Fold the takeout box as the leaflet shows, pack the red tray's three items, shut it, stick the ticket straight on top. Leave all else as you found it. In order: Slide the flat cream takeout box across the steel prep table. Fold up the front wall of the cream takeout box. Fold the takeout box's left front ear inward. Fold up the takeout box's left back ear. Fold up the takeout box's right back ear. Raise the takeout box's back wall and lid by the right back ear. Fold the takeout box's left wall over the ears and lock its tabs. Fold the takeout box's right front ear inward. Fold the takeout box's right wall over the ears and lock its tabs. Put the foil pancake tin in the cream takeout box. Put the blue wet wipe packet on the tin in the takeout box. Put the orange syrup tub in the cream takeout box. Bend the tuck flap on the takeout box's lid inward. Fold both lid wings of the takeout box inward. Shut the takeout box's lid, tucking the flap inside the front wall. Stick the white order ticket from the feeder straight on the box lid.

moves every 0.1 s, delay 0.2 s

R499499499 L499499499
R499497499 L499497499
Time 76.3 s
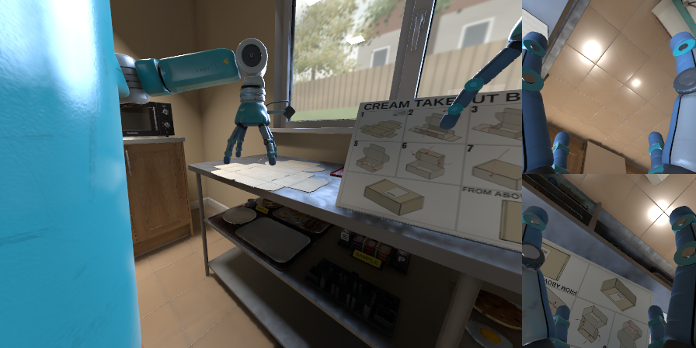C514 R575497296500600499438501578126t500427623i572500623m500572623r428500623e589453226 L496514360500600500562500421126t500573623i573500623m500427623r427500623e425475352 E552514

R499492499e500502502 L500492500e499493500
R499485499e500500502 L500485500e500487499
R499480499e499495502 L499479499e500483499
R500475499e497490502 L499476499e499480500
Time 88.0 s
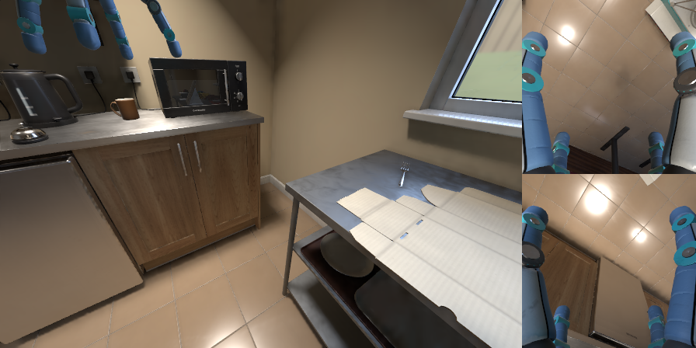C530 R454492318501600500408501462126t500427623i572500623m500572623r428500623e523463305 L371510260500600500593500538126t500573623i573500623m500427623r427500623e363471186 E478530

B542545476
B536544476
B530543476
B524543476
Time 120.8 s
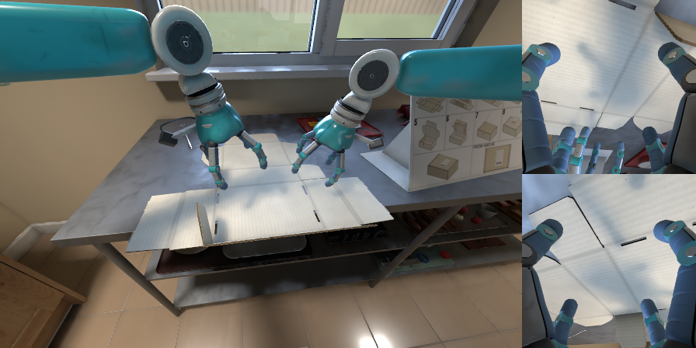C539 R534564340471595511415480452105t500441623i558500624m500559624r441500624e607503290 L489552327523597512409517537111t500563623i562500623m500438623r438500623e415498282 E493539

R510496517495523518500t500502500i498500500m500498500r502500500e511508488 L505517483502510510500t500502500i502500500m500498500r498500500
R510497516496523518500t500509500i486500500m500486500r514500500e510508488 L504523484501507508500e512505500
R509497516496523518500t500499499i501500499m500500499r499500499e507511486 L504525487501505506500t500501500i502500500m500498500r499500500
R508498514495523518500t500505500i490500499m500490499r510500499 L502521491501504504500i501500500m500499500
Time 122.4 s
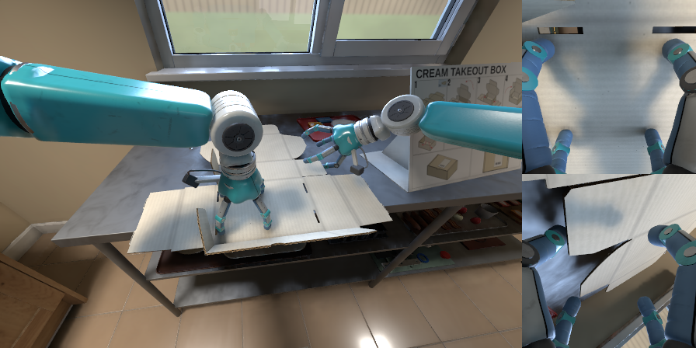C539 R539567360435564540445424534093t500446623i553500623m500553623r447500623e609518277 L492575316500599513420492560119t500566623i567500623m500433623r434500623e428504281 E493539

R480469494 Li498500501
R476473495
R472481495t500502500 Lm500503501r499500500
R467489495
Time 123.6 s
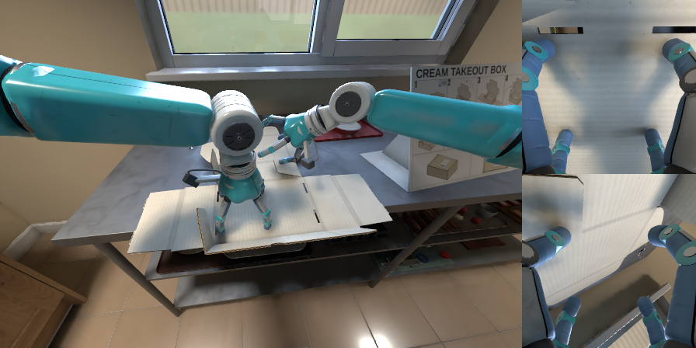C539 R508559355435564540445424534091t500448623i553500623m500553623r447500623e595520284 L492575316500599513420492560120t500566623i567500623m500433623r434500623e428504281 E493539

Rt500499501 Li496500501
hold
Rt500498500 Lt500500501m500505502
R501500501 Lt500500501
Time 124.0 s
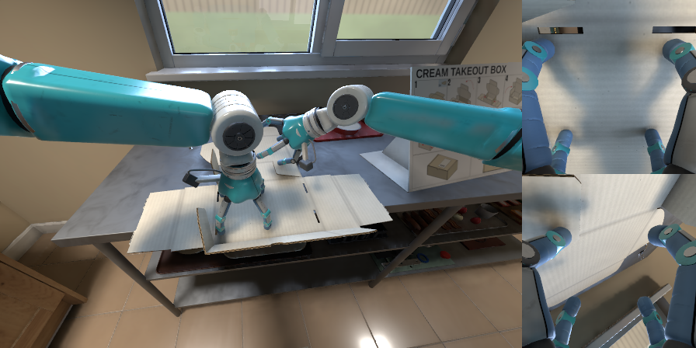C539 R508560355435564541445424534091t500449623i553500623m500553623r447500623e595521284 L492575316500599513420492560119t500566622i567500623m500433623r434500623e428504281 E493539

hold
Rt500498500
Li495500502
Lm500506502
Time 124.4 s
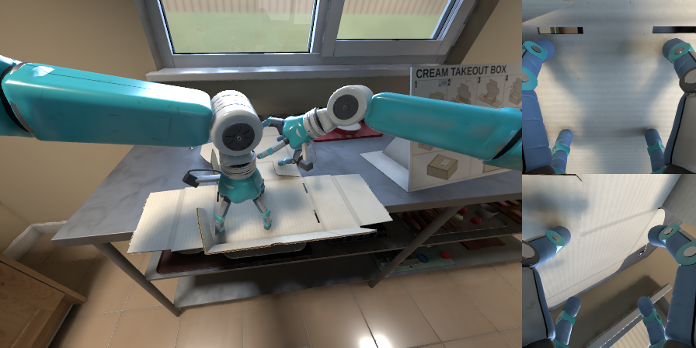C539 R508560355435564540445424534092t500448623i553500623m500553623r447500623e595521284 L492575316500599513420493560120t500566623i567500623m500433623r434500623e428504281 E493539

R500498501500500499500t500502500i497500500m500497500r502500500
R502492501498501496500t500507500i490500500m500490500r510500500 L500508500
R504484501496502492500t500517498i476500497m500476497r524500497 L500509500
R506481501495502490500t500528494i462500490m500462490r539500490 Li494500502
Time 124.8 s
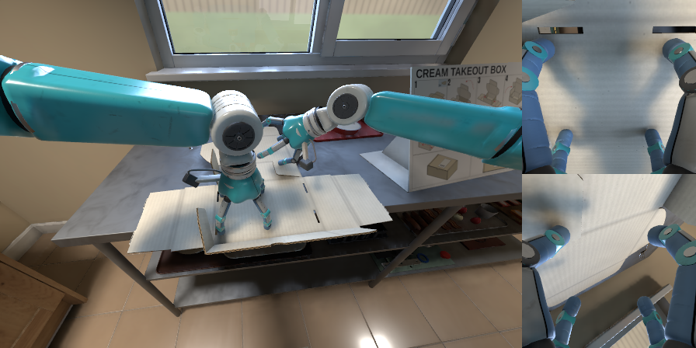C539 R508559355436566540444425534090t500448623i551500623m500552623r448500623e595520284 L492575316500599513420493560120t500566623i567500623m500433623r434500623e428504281 E493539

R506481502494502489500t500530491i461500485m500461485r539500485 Lt500499500
R506484501494502489500t500491501i514500502m500514502r486500502
R507486501494502489500t500488505i520500507m500519507r480500507 Lm500507502
R510490500494502489500t500483505i526500508m500526508r474500508 L499509500500499500500
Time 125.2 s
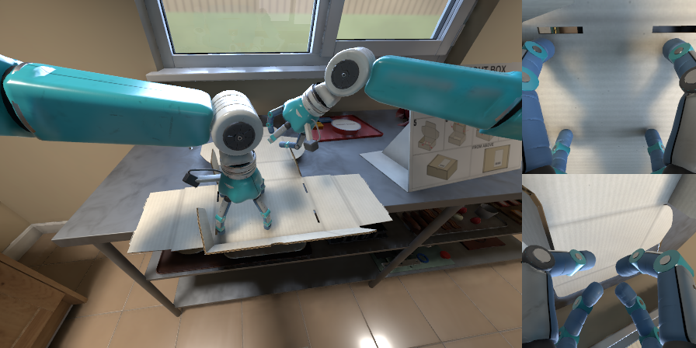C539 R511552356449577537434437541022t500478617i514500614m500514614r487500614e594514289 L492575316500599513420493560119t500566623i567500623m500433623r434500623e428504282 E493539

R512494500494502488500t500497501i508500502m500508502r492500502 L499510500498499500500
R514499499494503488500t500499500i503500500m500503500r497500500 L499510500497499500500i493500502r501500500
R515502499494503488500t500503500i498500500m500498500r502500500 L499510500497499500500
R516504499494502488500t500506499i490500498m500490498r510500498 L499510500497499500500t500499500
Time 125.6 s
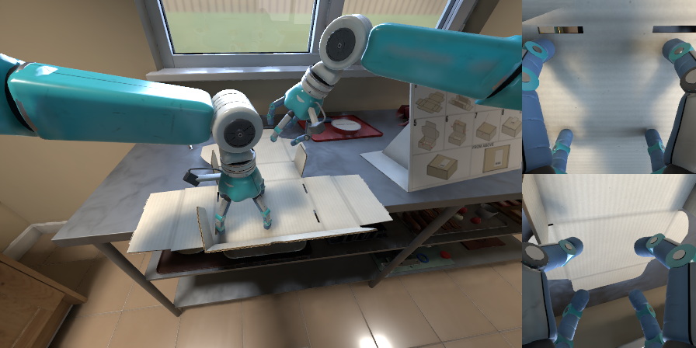C539 R516549355464588531426453548064t500461623i539500623m500539623r461500623e592508295 L492576316501600509420495560119t500566623i567500623m500434623r434500623e428504282 E493539

R516506498494502487500t500503500i497500500m500497500r503500500 L499509500498499500500
R515507498494502487500t500506499i492500499m500492499r508500499 L499509500498499500500
R514508499494503488500t500515496i480500494m500480494r520500494 L499509500497499500500i492500502
R511510499494502490500t500502500i499500500m500499500r501500500
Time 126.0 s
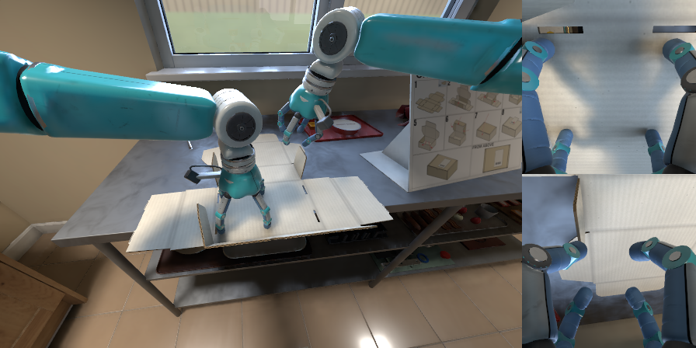C539 R523551354483596524421473555055t500465623i533500623m500533623r467500623e590503297 L492576317502600503420500560119t500566623i567500623m500434623r433500623e430504281 E493539

R509513500496501492500t500509498i488500497m500488497r512500497 Lm500507502
R506517502498501496500t500498502i505500503m500505503r495500503 L499509499
R503520503t500504500i494500499m500494499r506500499
R502522504t500499502i503500502m500503502r497500502 Lr502500501
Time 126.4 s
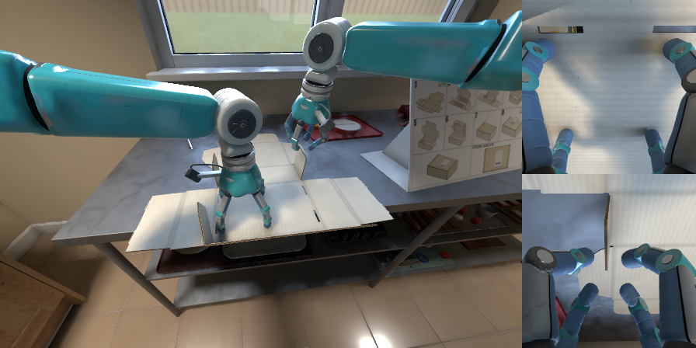C539 R528557354497598517420488558034t500475621i523500621m500522621r478500621e586502299 L492576317502600500420502560119t500566623i566500623m500434623r434500623e431504281 E493539

R501520504t500506498i491500497m500491497r509500497
R500512502t500515494i479500490m500479490r521500490 Lt500498501
Rt500499501i504500502m500504502r496500502 Li492500502
Ri510500504
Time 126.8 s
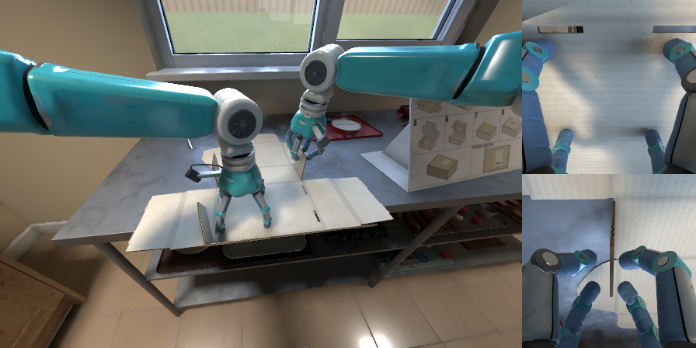C539 R529566355497599517420488559028t500478621i519500621m500519620r481500621e584505298 L492576317502600500420502560119t500566623i566500623m500434623r434500623e431504281 E493539

Ri515500506m500515506r484500506
R500499501t500501501i500500502m500500502r500500502
R499499501500500499500t500504500i497500500 L499511499m500507501
Rt500505500i495500500 L499514499t500498501
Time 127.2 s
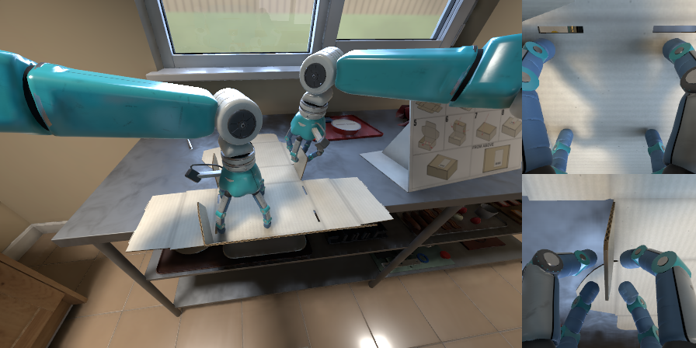C539 R529566355497598517420488559035t500476623i524500623m500524623r476500623e583506298 L492576317502600500420501560119t500566623i566500623m500434623r434500623e431504282 E493539

R499500500t500505500i495500500m500494500r506500500 Lr503500501
R499500500500500499500t500504500m500495500r506500500 Li491500502m500507502
R498500501t500505500i495500500m500494500r506500500
Rt500504500i495500500m500494500r506500500
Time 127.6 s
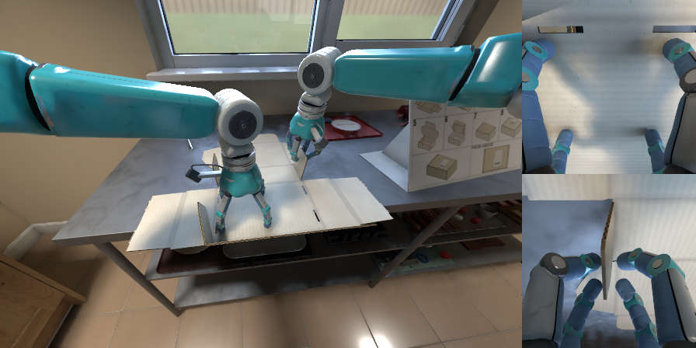C539 R529566356498598517420488559022t500482623i518500623m500518623r482500624e583505298 L492576317502600501420501560119t500566623i567500623m500434623r434500623e431504282 E493539

R499500501500500499500t500504500i495500500m500494500r506500500
R499500501t500505500i495500500m500494499r506500499
R498500501i494500499m500494499r507500499 Lr503500502
R499500500500500499500t500505500i494500499m500494499r503500499
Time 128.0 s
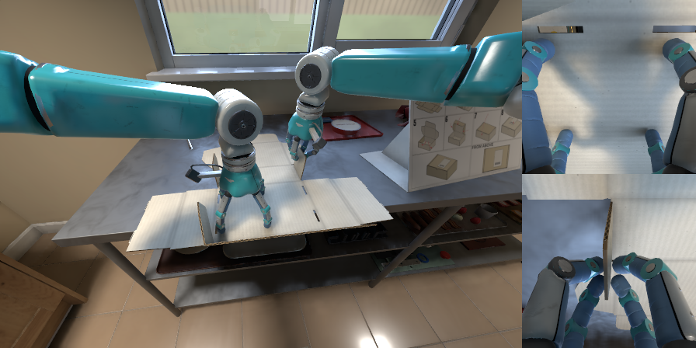C539 R528566356500598518420489559011t500487623i513500623m500511624r488500624e582505299 L492576317502600501420501560119t500566623i567500623m500434623r434500623e431504282 E493539

R499500500t500505500i495500500m500499500r501500499 Lt500497501i490500503m500508503
R499499500500500499500t500503498i495500497m500493496r508500496
R498496494501502495500t500509493i486500490m500483489r519500489
R496493488502504491500t500515489i477500483m500474482r526500482 Lt500497500r503500501
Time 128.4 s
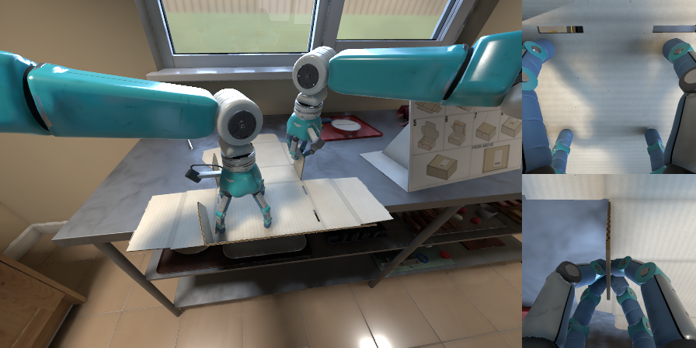C539 R527566355501598518420490559006t500491624i509500624m500510624r490500624e581505299 L492576317502600501420501560119t500566623i567500623m500434623r434500624e431504282 E493539

R494492484502506490500t500516489i477500483m500474481r526500481
R495493482502508490500m500475482r525500482
R495494481501511492500i478500484e490498502 Lr503500501
R494496479500513493500t500515490 Li489500503m500507502
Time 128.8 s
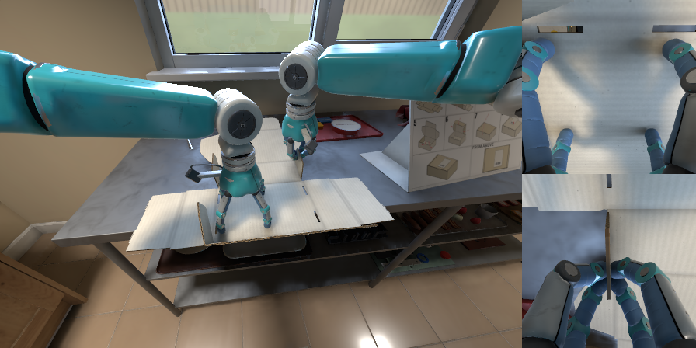C539 R526563350515597521423498564002t500492622i507500622m500508623r493500623e578505299 L492576317503600501420502561118t500566623i567500623m500434623r434500623e431504282 E493539

R494499479500515496500
R495502478500517499500 Li488500503
R496505478499519503500 Lt500498501i488500502
R496508479499520506500
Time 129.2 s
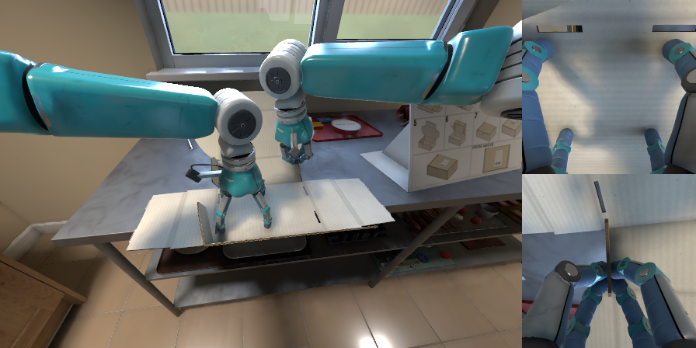C539 R524562343527594520438501578002t500492622i507500622m500507622r493500623e574505299 L492576317503600501421502561118t500566623i567500623m500434623r434500623e431504282 E493539

R496511480501520510500 Lr503500500
R497513482502518514500 Li487500502
R499513485503513514500 Li487500503
R500512489504507513500 Lr502500501
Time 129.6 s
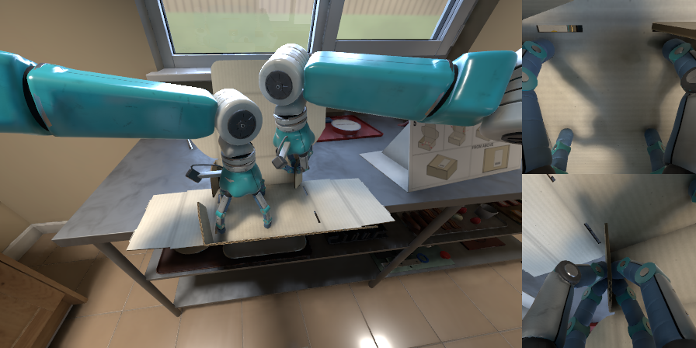C539 R523564335521596516463493593001t500492622i507500622m500507622r492500623e575510296 L492576317503600501421502561118t500566623i567500623m500434623r434500623e431504282 E493539

R500512491504504512500
R500512492504503511500m499477483 Lm500506501
R500510495502501507500
Li489500503
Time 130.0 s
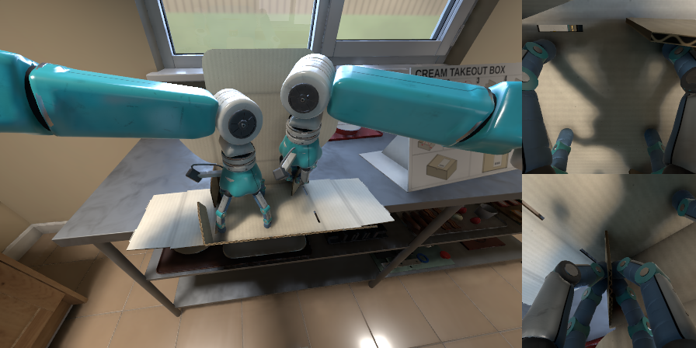C539 R522567331506597522476480595001t500492622i507500622m500507622r492500623e584517291 L492576317502600500421502561118t500566623i566500623m500435623r435500623e431504282 E493539

hold
hold
L498501500t500499501i490500503m500504502r500500501
R499507499m499477484r525501482 L499486500t500498501i489500503m500506502r501500501
L501468501m500504501
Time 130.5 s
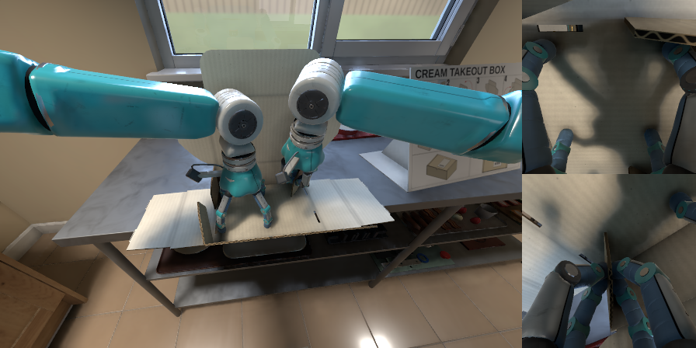C539 R522568330503597524477477595001t500492622i507500622m500507622r492500623e587519288 L492576317502600501421501561118t500566623i566500623m500434623r435500623e431504282 E493539

L501457500t500498500i502500499m500501499r503500500
L498455498t500496500i500500499m500503500r506500501
L494459495500499499500t500498499i505500498m500499499r501500499
L486469488498494494500t500498500i500500499m500503500r503500500
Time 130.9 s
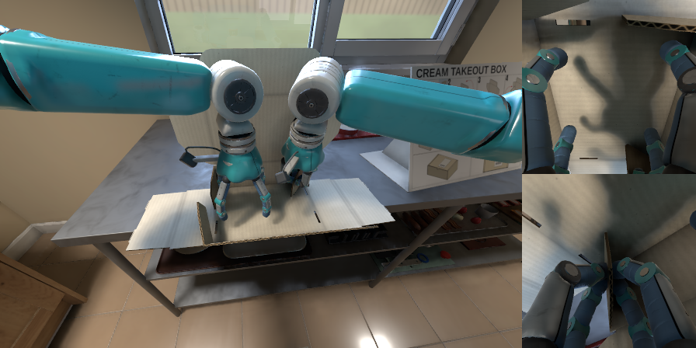C539 R522567330503597524477477595001t500493622i507500622m500507622r492500623e587519288 L492564316502600501420501560111t500564624i556500626m500440624r436500624e428499284 E493539

L476478480496489487500t500492500i490500500m500513500r512500501
L465485472495486482500t500498499i502500499m500499499r501500499e435509477
R500507498499500501500 L458489467494483479500t500494500i494500500m500506500r507500500
L454495468493482478500t500500499i502500499m500497499r499500499
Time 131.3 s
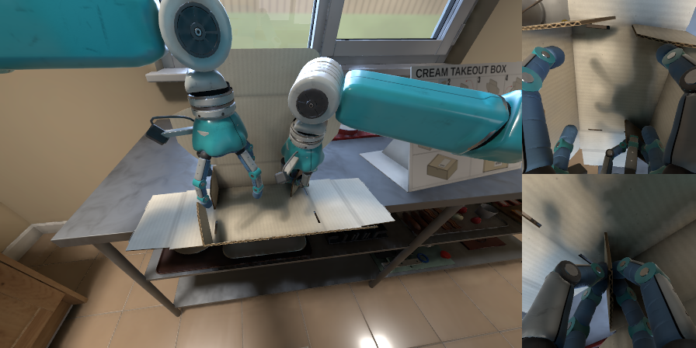C539 R522567330503597524477477595001t500493622i507500622m500507622r492500623e586519288 L486550311511599499416510553102t500559624i556500624m500444624r441500624e413495283 E493539

L452503473493482478500t500498500i495500500m500506500r504500500
L450513481494482478500t500491500i485500499m500516499r514500500
L449521488494482478500t500495500i497500499m500503499r503500499
L451527494494482478500r501500499
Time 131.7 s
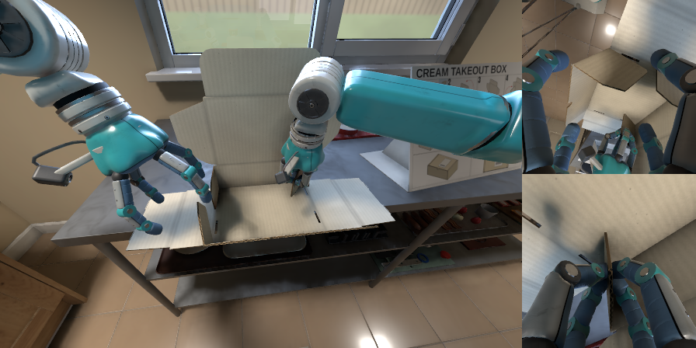C539 R522567330503597524477477595001t500493622i507500622m500507622r492500623e587519288 L467548298543590498413542527096t500555623i554500624m500446624r445500624e382501261 E493539

L454531499494483479500t500497500i496500500m500503500r504500500
L462532501495486484500t500501500i501500500m500499500r501500500
L472531502497490489500t500498500i494500500m500506500r506500500
L487528504499495494500i502500500m500498500r499500500
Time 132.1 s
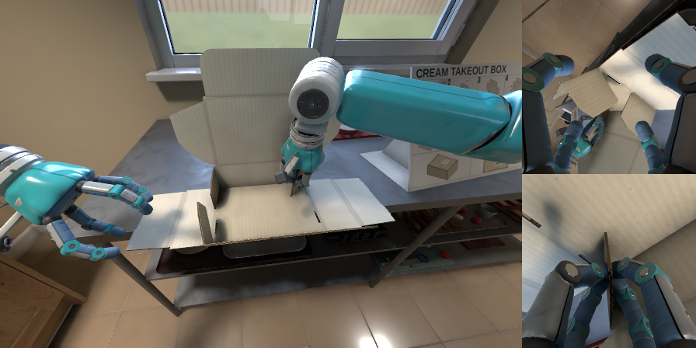C539 R522567330503597524477477595001t500493622i507500622m500507622r492500623e587519288 L446559295570571507429570500084t500549623i548500623m500452623r451500623e368506234 E493539

L500524505t500497500i501500500m500499500r500500499
L512513505i501500500r499500500
L519500504t500500499m500501500r501500500
L517485503500500498500t500496500i493500500m500507500r507500500
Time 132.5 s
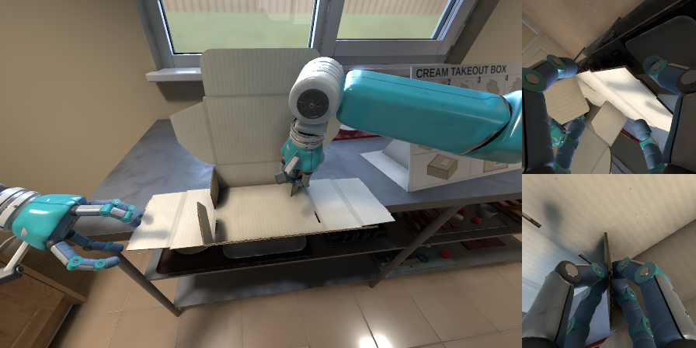C539 R522567330503597524477477595001t500493622i507500622m500507622r492500623e587519288 L438571297576564512437577492080t500548623i546500623m500454623r454500623e370514228 E493539

L512473502500500496500t500499500i499500500m500501500r501500500
L509464501501500495500t500495500i494500500m500506500r506500500
L510460501501500494500t500499500i502500500m500498500r498500500e492488501
L513460502501500493500e494489504
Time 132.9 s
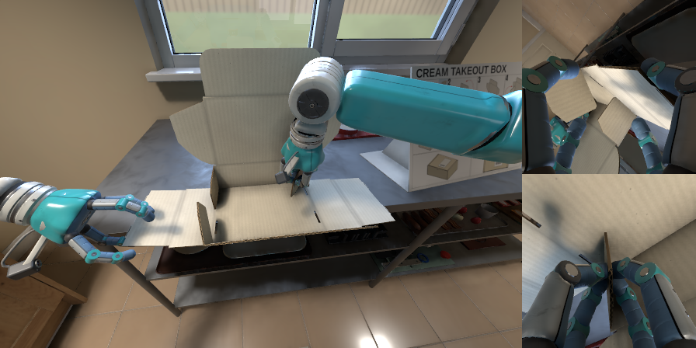C539 R522567330503597524477477595001t500493622i507500622m500507622r492500623e587519288 L445566298578561512439579492075t500545623i543500623m500457623r457500623e371514230 E493539

L517461503501500493500
L522464503501500493500r498500500
L526467504501500493500t500499500
R500504499 L526473504500501494500
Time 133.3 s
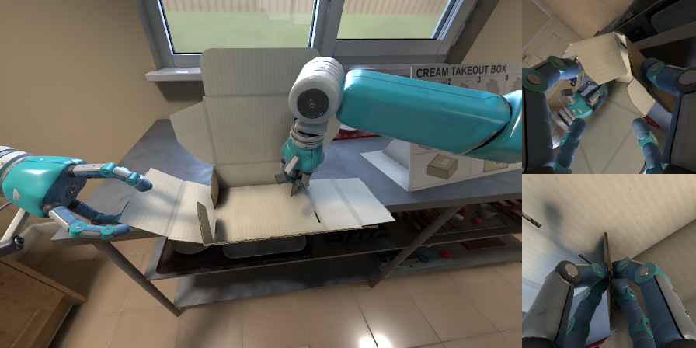C539 R522567330503597524477477595001t500493622i507500622m500507622r492500623e587519288 L451549299584554513447584494076t500546623i544500623m500456623r456500623e368509231 E493539

R500502499 L524479504500500495500i498500500m500502500r502500500
R500501499 L523485507496498496500t500494499i492500499m500508499r508500499
L522490510491495496500t500493499i490500499m500510499r510500499
L522493513488494497500t500492499i491500499m500509499r509500499
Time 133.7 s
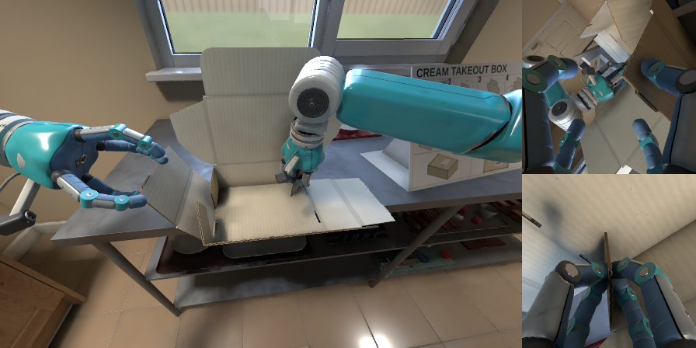C539 R522567330503597524477478595001t500493622i507500622m500507622r492500623e587519288 L462537300588546513455589494077t500546623i545500623m500456623r456500623e371510236 E493539

L523496514487493498500t500492500i492500499m500508499r508500499
R499502498 L523499515485492498500t500499501i503500501m500497501r497500501
L522502516483491499500t500498501i503500501m500497501r497500501e515497524
R499505498 L521505517482490502500i503500501r497500501
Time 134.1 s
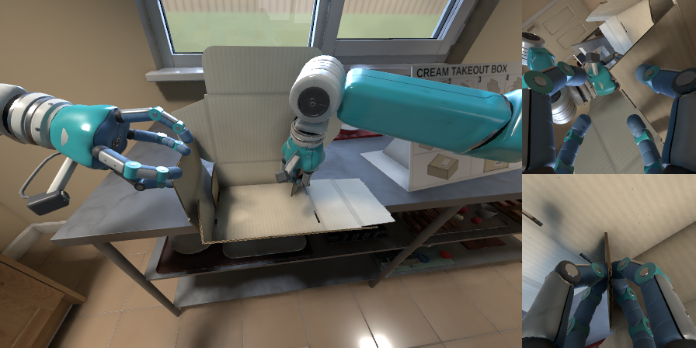C539 R523567330503597524477478595001t500493622i507500622m500507622r492500623e587519288 L472534305589543513460588475059t500538622i534500622m500466622r466500622e376511245 E493539

R499507498 L519509517480489506500t500495500i498500500m500502500r500500501
R500507498 L517514516480488510500t500495499i493500499m500507499r504500500
L517515515483489512500t500488497i482500495m500518495r516500496
R500507498 L517516513486490514500t500482494i473500490m500527490r527500489
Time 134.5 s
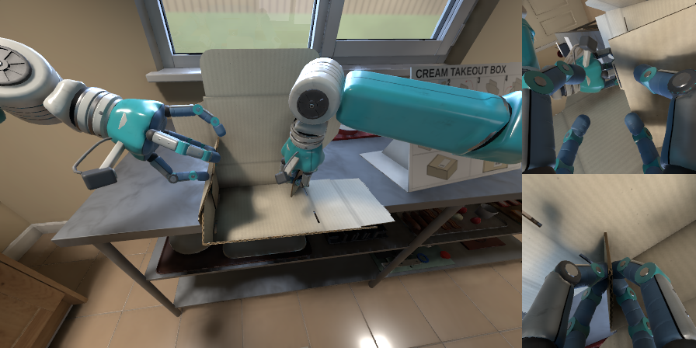C539 R522568330503597524477477595001t500493622i507500622m500507622r492500623e587519288 L481536313586549512464577447060t500537623i537500623m500464623r467500622e383508257 E493539

L515516511488491515500t500482494i475500490m500525490r524500490
L509509507493494509500t500506503i511500504m500489504r487500504
L503503502498498503500t500515506r479500508
Lt500518507
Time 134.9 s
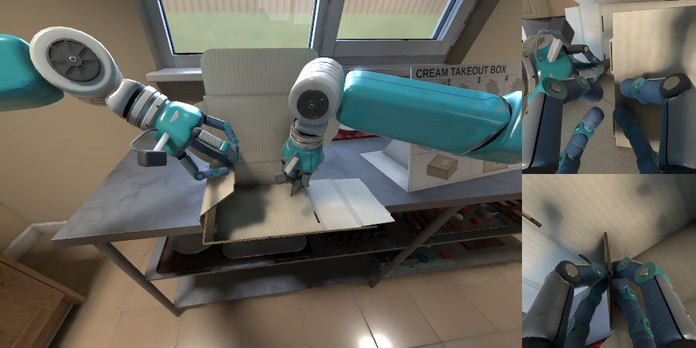C539 R522567330503597524477477595001t500493622i507500622m500507622r492500623e587519288 L488543318573568511461554426019t500520618i513500615m500488615r489500615e392502269 E493539

R500499500500500500500 L500499500500500500500t500515504
Lt500512503
hold
hold
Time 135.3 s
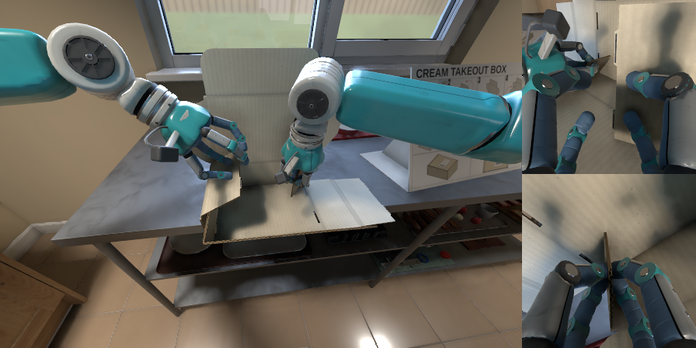C539 R522567330504597524477477595001t500493622i507500622m500507622r492500623e587519288 L489544319571570511461552424049t500532624i531500623m500470623r470500623e393501270 E493539

Lt500502500
Lt500501500
R499503498499500502500 Lt500500499
R499507497498499503500 L500501498500501500500t500499499
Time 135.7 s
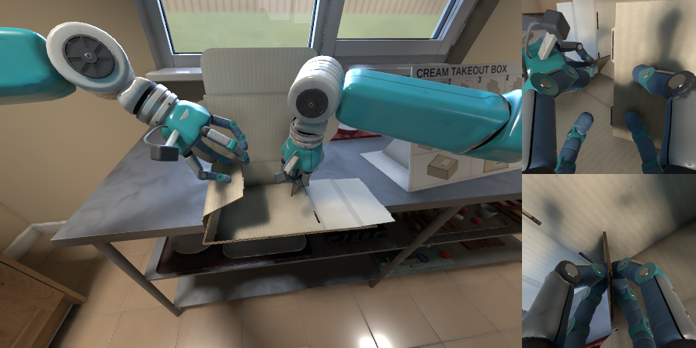C539 R522567330504597525477477595001t500493622i507500622m500507622r492500623e587519288 L489543319571570511461552424055t500537625i532500623m500468623r468500623e393501270 E493539

R499507497
Lt500499500
hold
Lt500499500
